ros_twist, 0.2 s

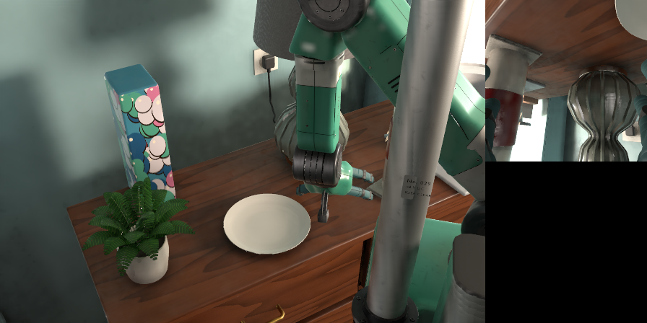R 327 282 134, 67 -4 -74, -4 99 -9, 126, tips 18 -74 146, 18 73 147, -18 74 147, -18 -74 147. Camera -549 175 854, 76 27 -60, 30 -95 -4

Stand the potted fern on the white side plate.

twist: {linear: {x: -0.135, y: 0.134, z: -0.077}, angular: {x: -0.05, y: 0.00, z: 0.72}}
gripper: {position: 0.126}
thumb: {thumb_x: 0.000, thumb_y: 0.000, thumb_z: 0.000}
index: {index_x: 0.000, index_y: 0.000, index_z: 0.000}
middle: {middle_x: 0.000, middle_y: 0.000, middle_z: 0.000}
ring: {ring_x: 0.000, ring_y: 0.000, ring_z: 0.000}
